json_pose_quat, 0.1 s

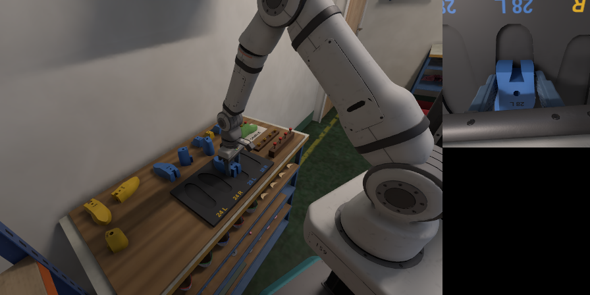R 172 -454 45, 0 0 -100, 91 42 0, 52. Base. Camera 462 78 589, -34 -74 -58, -88 47 -8
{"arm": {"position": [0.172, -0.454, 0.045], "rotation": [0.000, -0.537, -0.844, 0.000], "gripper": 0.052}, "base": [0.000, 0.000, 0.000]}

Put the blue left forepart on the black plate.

{"arm": {"gripper": 0.065}}
